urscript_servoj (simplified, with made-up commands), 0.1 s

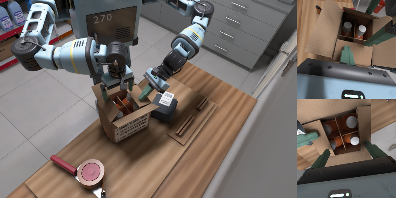R joints 91 30 -80 96 83 -97 58, 467 -132 244, 1 -1 -100, 12 -99 1, 110. L joints 94 24 -99 85 113 -38 -37, 511 -39 222, 9 -71 -69, -99 -11 -1, 0. Torso joints 513. Base. Camera 1008 -331 938, -52 34 -78, 46 88 8
right: servoj([1.5876, 0.5268, -1.3992, 1.6752, 1.4563, -1.6919, 1.0126])
right: rq_move(0)
left: servoj([1.6489, 0.4197, -1.7312, 1.4844, 1.9672, -0.6577, -0.6413])
left: rq_move(255)
set_torso([0.513])
set_base([0.000, 0.000, 0.0000])

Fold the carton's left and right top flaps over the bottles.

right: servoj([1.5607, 0.5050, -1.4163, 1.6695, 1.4259, -1.6605, 1.0278])
left: servoj([1.6544, 0.4255, -1.7392, 1.4885, 1.9681, -0.6592, -0.6428])
set_torso([0.512])
set_base([0.000, 0.000, 0.0003])
